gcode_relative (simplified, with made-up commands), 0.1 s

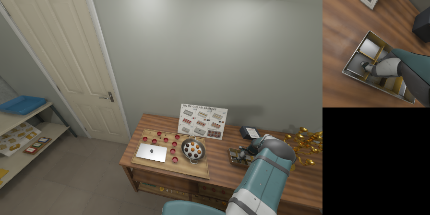R 540 -342 26, -50 9 -86, 83 -24 -50, 0, tips 57 48 115, 20 46 120, 6 40 64. Base. Camera 23 192 890, 76 16 -63, 21 -98 0

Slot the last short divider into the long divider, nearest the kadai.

G91 G1 X-1.0 Y-1.7 Z5.1
M100 (index) -0.3 0.9 -0.3
